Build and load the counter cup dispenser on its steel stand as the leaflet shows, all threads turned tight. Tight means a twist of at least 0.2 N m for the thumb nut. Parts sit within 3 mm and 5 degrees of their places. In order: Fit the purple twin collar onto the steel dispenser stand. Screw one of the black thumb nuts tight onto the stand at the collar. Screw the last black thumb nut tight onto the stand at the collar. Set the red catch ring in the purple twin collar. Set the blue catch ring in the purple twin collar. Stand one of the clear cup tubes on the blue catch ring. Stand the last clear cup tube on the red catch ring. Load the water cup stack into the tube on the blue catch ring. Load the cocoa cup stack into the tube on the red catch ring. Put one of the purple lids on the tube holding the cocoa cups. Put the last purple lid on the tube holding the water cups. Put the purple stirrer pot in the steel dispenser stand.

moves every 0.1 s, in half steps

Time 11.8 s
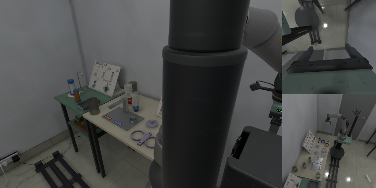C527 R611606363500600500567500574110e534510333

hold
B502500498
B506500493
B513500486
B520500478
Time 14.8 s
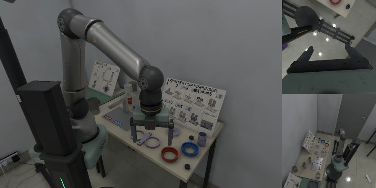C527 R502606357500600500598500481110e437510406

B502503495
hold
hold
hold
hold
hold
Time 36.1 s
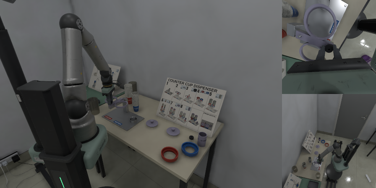C527 R438644500500600500466500406026e418512450

R501502502500610500500
R503502501500600500500
R503500501500562500500
R503500501500522500512
hold
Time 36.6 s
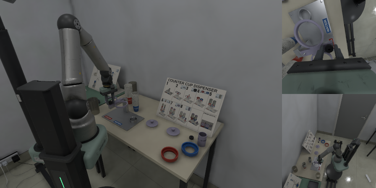C527 R438644500500600500419500441038e415512451

hold
hold
R498502501500492500500
R497502499500454500500
R499500498500414500500
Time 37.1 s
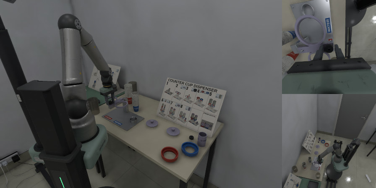C527 R438644500500600500436500423038e416512451

R499498498500396500500
R500500500500392500500
R500500500500392500500
R500500500500392500500
R500500500500392500500
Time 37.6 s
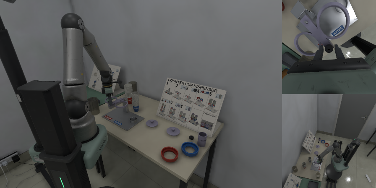C527 R438644500500600500535500406038e420512449

R500500500500394500500
R500500500500394500500
R500500500500392500500
R500500500498392501500
R500500500500392500500
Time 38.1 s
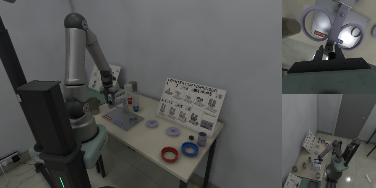C527 R438644500500600500599500483038e424512448

R500500500500392500500
R500500500500394500500
R500502500500392500500
R500500500500392500500
R500500500500394500500
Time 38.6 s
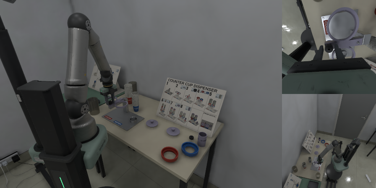C527 R438644500499600500564500577038e429512447

R500500500500394500500
R500500500500392500500
R500500500500392500500
R500500500500392500500
R500500500500392500500e525502493
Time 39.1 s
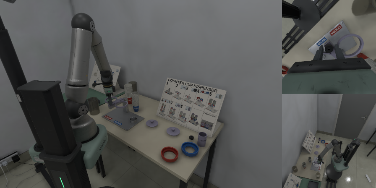C527 R438644500500600499465501594038e433512447

R500500500500392500500
R500500500500400500500
R500500500500440500500
R500500500501482502500
hold
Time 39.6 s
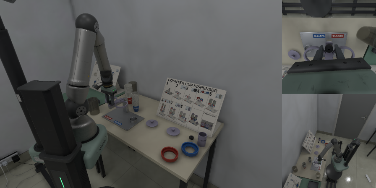C527 R438644500500600500419500559038e438513445

R500500500500500500500
hold
R500500500500500500462
hold
hold
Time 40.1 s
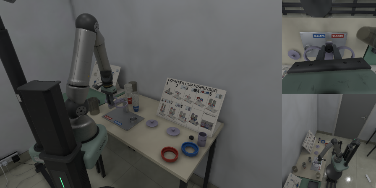C527 R438644500500600500419500559025e438513445

hold
R500500500500526500500
R500500500500570500500
R500500500500598500500
R500500500500606500500
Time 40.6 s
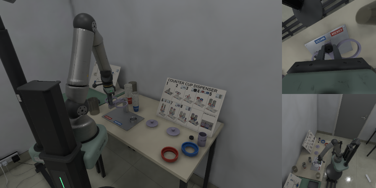C527 R438644500500600500463500593025e435513446

R500500500500608500500
R500500500500608500500
R500500500500608500500
R500500500500608500500
R500500500500608500500
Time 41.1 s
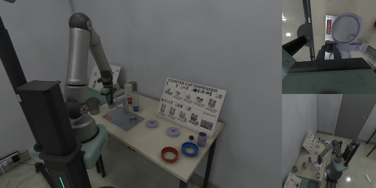C527 R438644500499600500562500578025e430512447

R500500500500608500500
R500500500500608500500
R500500500500606500500
R500500500500606500500
R500500500500608500500
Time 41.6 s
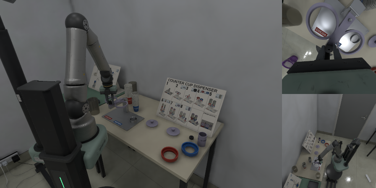C527 R438644500500600501599500486025e426512448

R500500500500608500500
R500500500500608500500
R500500500500608500500
R500500500500608500500
R500500500500608500500
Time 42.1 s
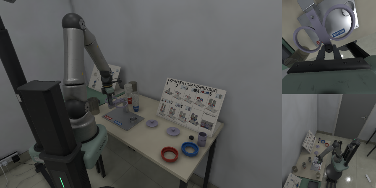C527 R438644500500600500537500407025e421512449

R500500500500606500500
R500500500500608500500
R500500500500608500500
R500500500500606500500
R500500500500608500500
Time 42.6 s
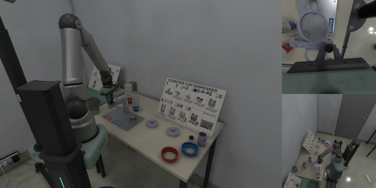C527 R438644500500600500438500421025e417512451

R500500500500584500500
R500500500500538500500
hold
hold
R500500500500500500513
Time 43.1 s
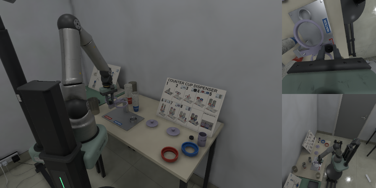C527 R438644500501600500419500441026e415512451

hold
hold
hold
R500500500500492500500
R500500500500452500500
R500500500500412500500
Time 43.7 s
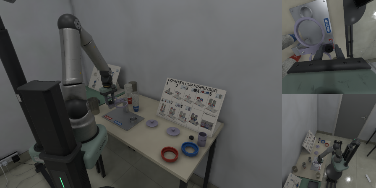C527 R438644500501600500430500429038e416512451

R500500500500396500500
R500500500500394500500
R500500500500392500500
R500500500500392500500
R500500500498394501500
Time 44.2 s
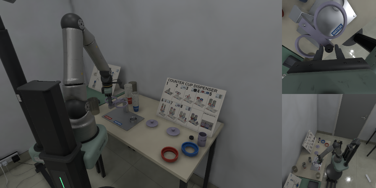C527 R438644500500600501525501403038e420512450

R500500500498392501500
R500500500500392500500
R500500500500392500500
R500500500500392500500
R500500500500394500500
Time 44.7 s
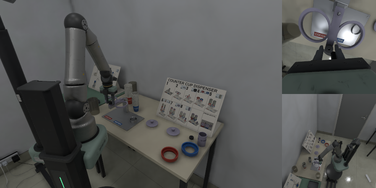C527 R438644500500600500596500473038e425512449

R500500500500394500500
R500500500500392500500
R500500500500392500500
R500500500500392500500
R500500500500392500500
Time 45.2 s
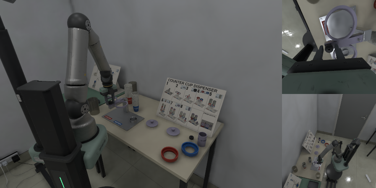C527 R438644500500600500572500570038e429512448

R500500500500392500500
R500500500500394500500
R502500499500394500500
R502500499500392500500
R500500500500392500500
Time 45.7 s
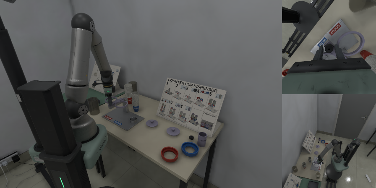C527 R438644500500600500476500597038e434512446

R498500501500392500500
R500500500500400500500
R500500500500440500500
R500500500500480500500
hold
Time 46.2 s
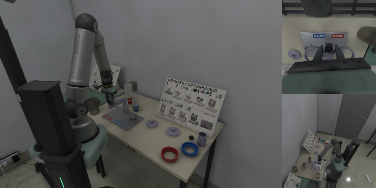C527 R438644500500600499419500559038e437513446

hold
R500500500500502500462
hold
R500500500500500500500
hold
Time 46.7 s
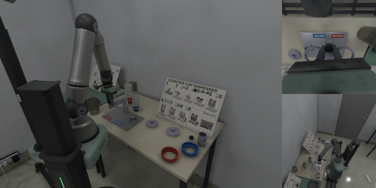C527 R438644500500600499419500559026e437513446

R500500500500508500500
R500500500500546500500
R500500500500588500500
R500500500500604500500
R500500500500606500500
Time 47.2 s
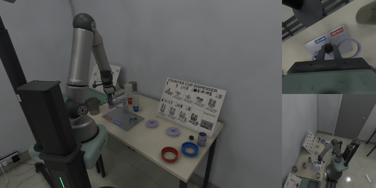C527 R438644500500600499463500593026e434512447

R500500500500608500500
R500500500500608500500
R500500500500608500500
R500500500500608500500
R500500500500606500500
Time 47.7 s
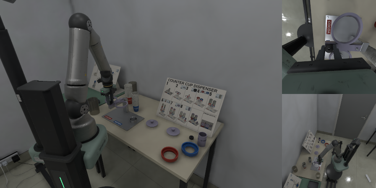C527 R438644500499600500562501578026e429512448

R500500500500606500500
R500500500500608500500
R500500500500608500500
R500500500500608500500
R500500500500608500500
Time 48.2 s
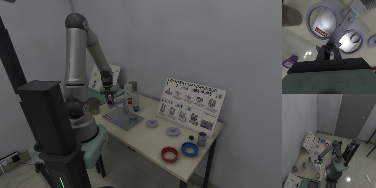C527 R438644500500600500599501485026e425512449

R500500500500608500500
R500500500500608500500
R500500500500608500500
R500500500500606500500
R500500500500608500500
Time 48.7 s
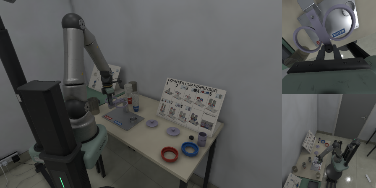C527 R438644500500600501537501407026e421512450

R500500500500608500500
R500500500500608500500
R500500500500608500500
R500500500500608500500
R500500500500600500500
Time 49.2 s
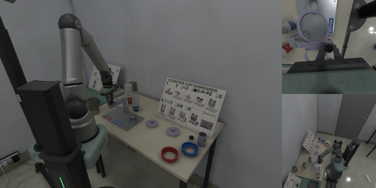C527 R438644500501600500438501422026e416512451

R500500500500560500500
R500500500500520500500
hold
hold
R500500500500500500512
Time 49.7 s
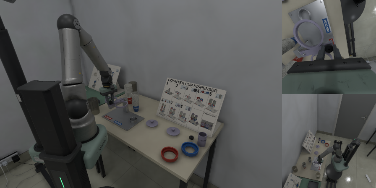C527 R438644500501600500419501441026e415512452

hold
hold
hold
R500500500500492500500
R500500500500452500500
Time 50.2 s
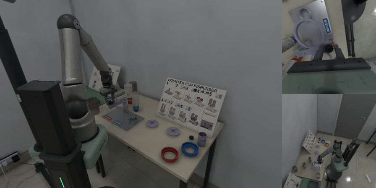C527 R438644500501600500424501435038e415512452

R500500500500412500500
R500500500500396500500
R500500500500392500500
R500500500500392500500
R500500500498392501500
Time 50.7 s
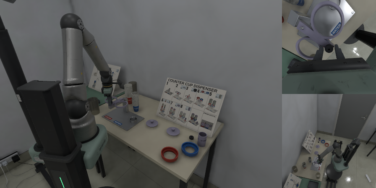C527 R438644500500600500515500401038e419512450

R500500500498392501500
R500500500500392500500
R500500500500392500500
R500500500500394500500
R500500500500394500500
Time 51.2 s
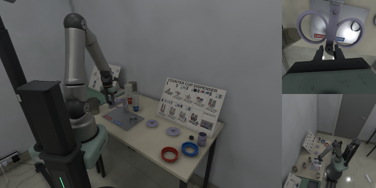C527 R438644500500600500593500463038e423512449

R500500500500392500500
R500500500500392500500
R500500500500392500500
R500500500500392500500
R500500500500394500500
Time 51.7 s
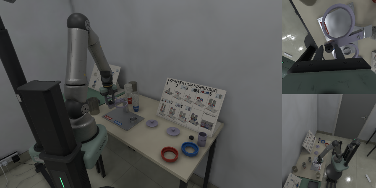C527 R438644500500600500579500562038e428512448

R500500500500392500500
R500500500500392500500
R500500500500392500500
R502500499500394500500
R502500499500394500500e525504493
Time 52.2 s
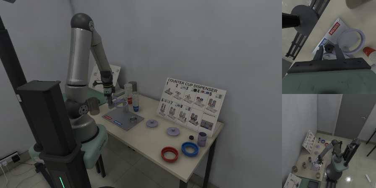C527 R438644500500600500486500599038e432512447

R500500500500392500500
R500500500500392500500
R500500500500400500500
R500500500500440500500
R500500500500480500500
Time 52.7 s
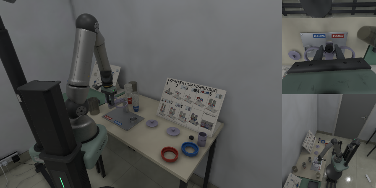C527 R438644500500600500419500559038e438513446

hold
hold
R500500500500502500462
hold
R500500500500500500500
hold
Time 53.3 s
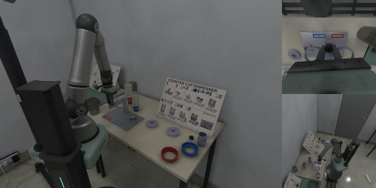C527 R438644500500600500419500559025e438513446

R500500500500508500500
R500500500500546500500
R500500500500588500500
R500500500500604500500
R500500500500606500500
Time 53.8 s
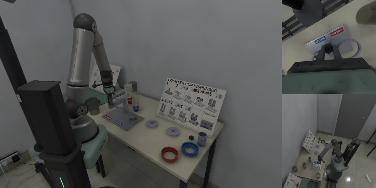C527 R438644500500600499463501593025e435513446

R500500500500608500500
R500500500500608500500
R500500500500608500500
R500500500500608500500
R500500500500608500500
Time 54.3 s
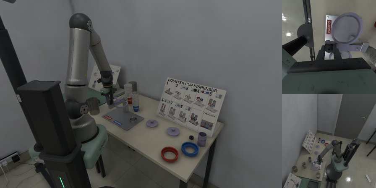C527 R438644500499600500562501578025e430512448

R500500500500606500500
R500500500500606500500
R500500500500608500500
R500500500500608500500
R500500500500608500500
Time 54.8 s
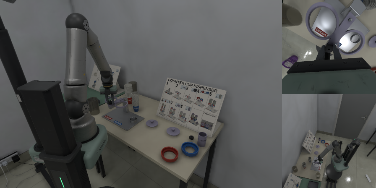C527 R438644500499600500599501486025e425512449

R500500500500608500500
R500500500500608500500
R500500500500608500500
R500500500500608500500
R500500500500608500500
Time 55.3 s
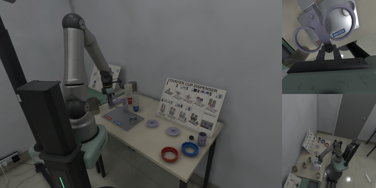C527 R438644500500600500537500407025e421512450

R500500500500608500500
R500500500500608500500
R500500500500606500500
R500500500500606500500
R500500500500600500500
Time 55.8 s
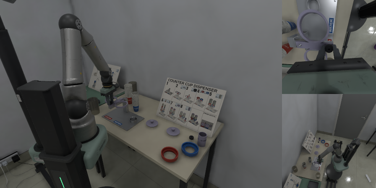C527 R438644500500600500438500421025e417512451

R500500500500562500500
R500500500500520500500
hold
hold
hold
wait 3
